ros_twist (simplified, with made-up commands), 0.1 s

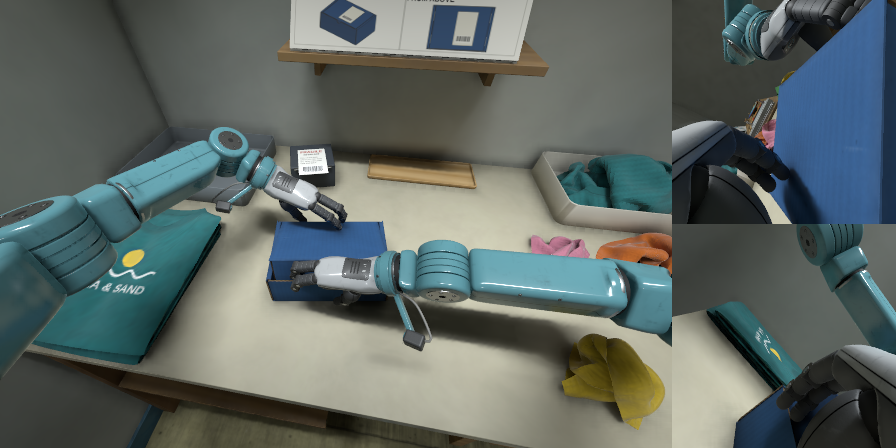R 418 31 873, 21 40 -89, 17 88 44, 65, tips 15 7 124, 21 87 125, 4 87 125. L 577 33 891, 15 -42 -90, 44 84 -32, 77, tips 17 -1 124, 22 -93 125, 4 -93 125. Base. Head 0 47. Camera 161 0 1328, 68 0 -73, 0 -100 0

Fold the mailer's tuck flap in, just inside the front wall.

right_twist: {linear: {x: -0.027, y: -0.002, z: 0.076}, angular: {x: 0.00, y: 0.00, z: 0.00}}
right_gripper: {position: 0.065}
right_thumb: {thumb_x: 0.000, thumb_y: 0.000, thumb_z: 0.000}
right_index: {index_x: 0.000, index_y: 0.000, index_z: 0.000}
right_middle: {middle_x: 0.000, middle_y: 0.000, middle_z: 0.000}
left_twist: {linear: {x: 0.050, y: 0.032, z: 0.078}, angular: {x: 0.00, y: 0.00, z: 0.00}}
left_gripper: {position: 0.077}
left_thumb: {thumb_x: 0.000, thumb_y: 0.000, thumb_z: 0.000}
left_index: {index_x: 0.000, index_y: 0.000, index_z: 0.000}
left_middle: {middle_x: 0.000, middle_y: 0.000, middle_z: 0.000}
cmd_vel: {linear: {x: 0.000, y: 0.000}, angular: {z: 0.00}}
head: {pan: 0.00, tilt: 0.00}
